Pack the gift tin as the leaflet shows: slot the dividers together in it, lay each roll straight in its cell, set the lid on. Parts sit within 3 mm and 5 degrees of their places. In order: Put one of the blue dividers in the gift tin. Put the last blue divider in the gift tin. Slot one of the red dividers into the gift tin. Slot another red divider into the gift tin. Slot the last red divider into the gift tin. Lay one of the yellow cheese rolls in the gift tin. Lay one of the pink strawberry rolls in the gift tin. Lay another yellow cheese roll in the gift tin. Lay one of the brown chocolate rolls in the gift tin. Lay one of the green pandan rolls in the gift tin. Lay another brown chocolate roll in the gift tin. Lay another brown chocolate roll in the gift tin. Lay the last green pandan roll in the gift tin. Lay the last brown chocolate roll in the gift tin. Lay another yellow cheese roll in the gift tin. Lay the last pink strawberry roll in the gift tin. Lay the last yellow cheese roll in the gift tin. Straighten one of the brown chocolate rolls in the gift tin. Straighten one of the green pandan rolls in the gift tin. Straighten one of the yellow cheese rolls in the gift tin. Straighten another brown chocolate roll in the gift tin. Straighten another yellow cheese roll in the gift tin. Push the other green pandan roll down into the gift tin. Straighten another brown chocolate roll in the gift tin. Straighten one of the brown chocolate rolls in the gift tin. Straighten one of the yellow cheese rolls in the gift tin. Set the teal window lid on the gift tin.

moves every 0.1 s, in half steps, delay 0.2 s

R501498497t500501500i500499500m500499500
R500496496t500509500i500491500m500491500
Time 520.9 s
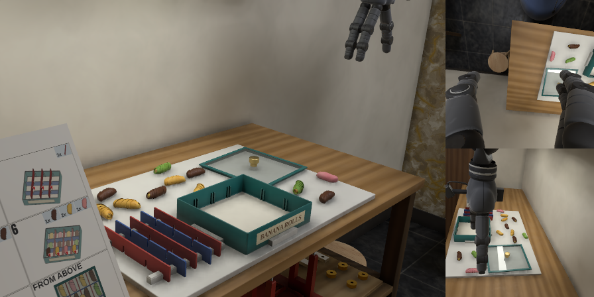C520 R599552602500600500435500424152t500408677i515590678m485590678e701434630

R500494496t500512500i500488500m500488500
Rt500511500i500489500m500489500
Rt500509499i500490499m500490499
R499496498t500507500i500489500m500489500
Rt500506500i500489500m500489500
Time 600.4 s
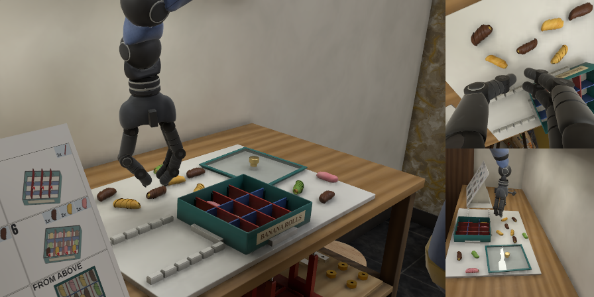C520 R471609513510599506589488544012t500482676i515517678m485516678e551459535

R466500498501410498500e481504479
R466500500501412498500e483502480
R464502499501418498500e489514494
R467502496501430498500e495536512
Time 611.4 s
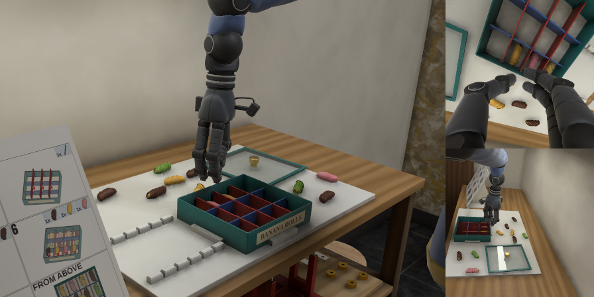C520 R500609524498599489472489404013t500482677i515517678m485517678e599489574

R430498512499416502500e418474455
R432498514499418502500
R430498512499418502500
R434498510499422502500
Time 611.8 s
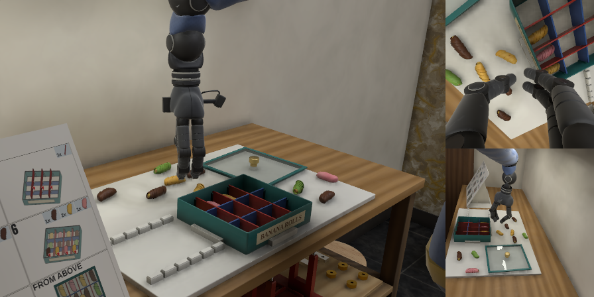C520 R486609527505599488532487406013t500482677i515517678m485517678e582484566

R440502510500432500500
R458504507500454500500
R479500501
R497498500502494501500
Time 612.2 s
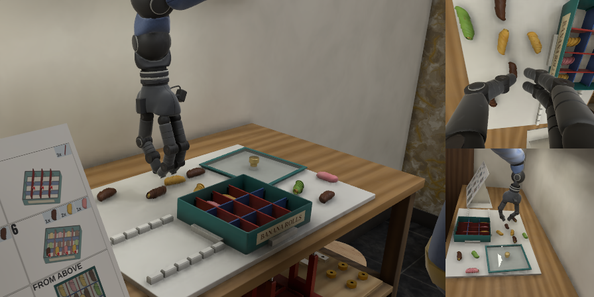C520 R473610529511599491575485435013t500482677i515517678m485517678e565479555

hold
hold
hold
hold
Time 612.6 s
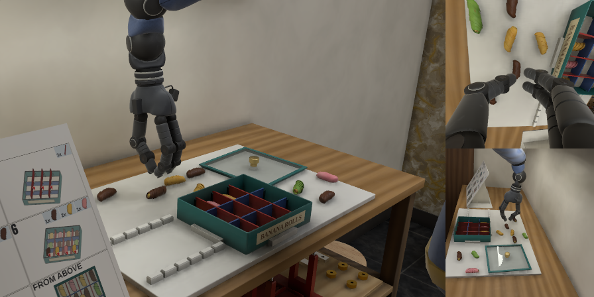C520 R472610530511599491578486439013t500482677i515517678m485517678e562479552

R500520497t500503500i500497500m500497500e494512498
R500540497t500504499i500497499m500497499
R501548496t500503500i500497500m500497500
R500542497t500504498i500496499m500497499
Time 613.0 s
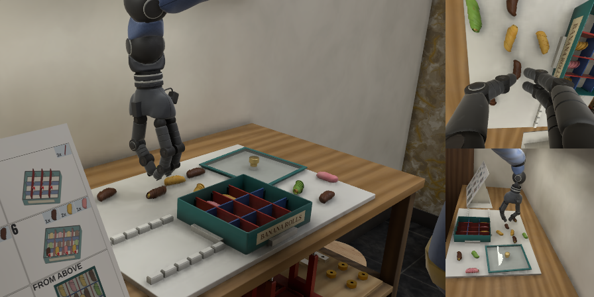C520 R472613530511599491578486439010t500483677i515516678m485516678e562479552

R500524497t500500501i500501500m500501500
Rt500499500i500499500m500499500
Rt500499501i500501501m500500501
Rt500504500i500496500m500497500
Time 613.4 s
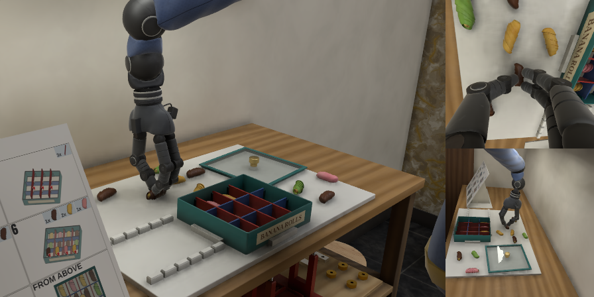C520 R471620530511599491578486439005t500486676i515513678m485514678e560485552

R501498498t500505500i500495500m500495500
Rt500505500i500494500m500495500
Rt500505500i500495500m500495500
Rt500506500i500494500m500495500
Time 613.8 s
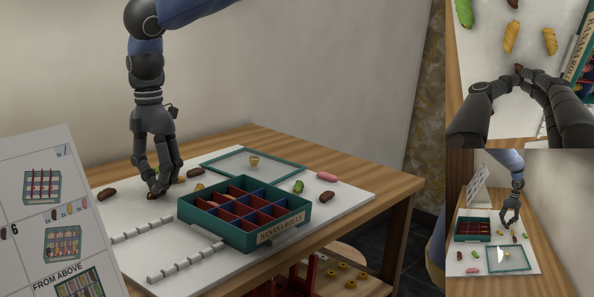C520 R472620530511599491578486439000t500488677i515511678m485511678e560485552

Rt500506499i500493499m500494499
Rt500506499m500494499
Rt500507497i500494497m500494498
Rt500512494i500490495m500491496
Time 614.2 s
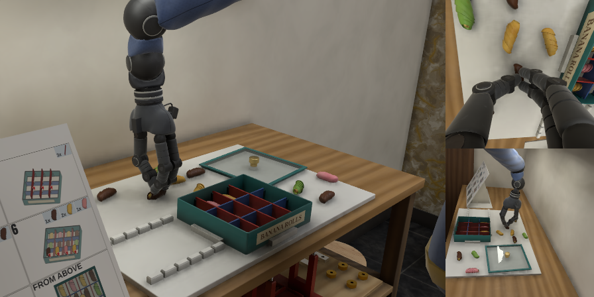C520 R472620530511599491578486439000t500492677i515507679m485507679e560485552

Rt500515492i500487494m500488494
Ri500489495
Rm500491496
hold
